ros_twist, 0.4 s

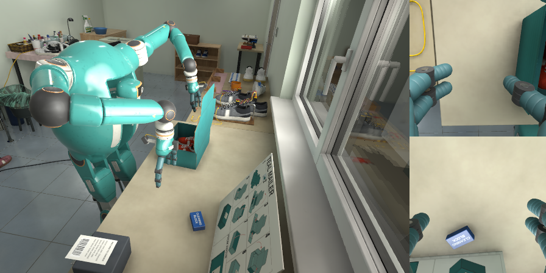R 437 -206 917, 0 0 -100, -15 99 0, 112, tips 0 -66 146, 12 64 147, -12 64 147. L 299 390 916, 21 3 -98, 14 -99 0, 58, tips 0 38 145, 12 -37 146, -12 -38 146. Base. Camera 799 -830 1476, -29 82 -49, 93 37 6

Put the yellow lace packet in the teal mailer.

right_twist: {linear: {x: 0.063, y: -0.226, z: -0.002}, angular: {x: 0.01, y: 0.00, z: 0.01}}
right_gripper: {position: 0.112}
right_thumb: {thumb_x: 0.000, thumb_y: 0.000, thumb_z: 0.000}
right_index: {index_x: 0.000, index_y: 0.000, index_z: 0.000}
right_middle: {middle_x: 0.000, middle_y: 0.000, middle_z: 0.000}
left_twist: {linear: {x: 0.000, y: 0.000, z: 0.000}, angular: {x: 0.00, y: 0.00, z: 0.00}}
left_gripper: {position: 0.058}
left_thumb: {thumb_x: 0.000, thumb_y: 0.000, thumb_z: 0.000}
left_index: {index_x: 0.000, index_y: 0.000, index_z: 0.000}
left_middle: {middle_x: 0.000, middle_y: 0.000, middle_z: 0.000}
cmd_vel: {linear: {x: 0.000, y: 0.000}, angular: {z: 0.000}}
